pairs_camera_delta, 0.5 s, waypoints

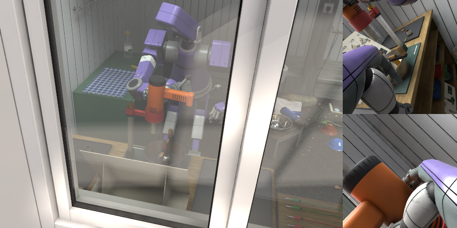R -66 -73 1515, -18 50 -84, -94 -34 0, 65, tips 15 7 124, 21 88 125, 4 86 125, -13 83 121. L 223 37 1763, -29 86 43, 91 11 40, 23, tips 15 -20 124, 15 -73 125, 7 -44 74, -10 -40 66. Base. Camera 1087, 5 -86 -51

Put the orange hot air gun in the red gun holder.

R: position x=-3 y=+18 z=+13 rotation rx=+0.1 ry=+0.1 rz=-0.3 grip=-14 thumb thumb_x=+8 thumb_y=+45 thumb_z=-11 index index_x=+0 index_y=-24 index_z=-2 middle middle_x=+0 middle_y=-12 middle_z=-2 ring ring_x=+0 ring_y=-5 ring_z=+0 | L: position x=+0 y=+0 z=+1 rotation rx=+0.1 ry=+0.0 rz=+0.0 grip=+1 thumb thumb_x=+0 thumb_y=+0 thumb_z=+0 index index_x=+0 index_y=-1 index_z=+0 middle middle_x=+0 middle_y=+0 middle_z=+0 ring ring_x=+0 ring_y=+0 ring_z=+0 | base forward=+1 left=+0 turn_left=+0.0
